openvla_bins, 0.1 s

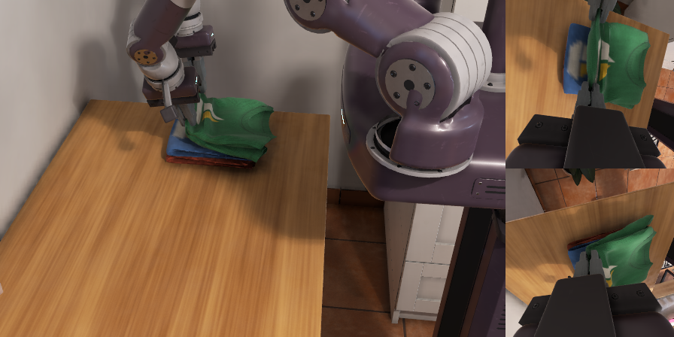R -114 -173 1381, 14 86 49, 98 -5 -19, 7. L -125 -99 1266, 21 50 84, 98 -7 -20, 6. Base. Camera 1555, 0 -81 -59

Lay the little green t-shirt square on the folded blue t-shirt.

128 128 128 128 128 128 18 128 128 128 129 128 127 18 128 128 128
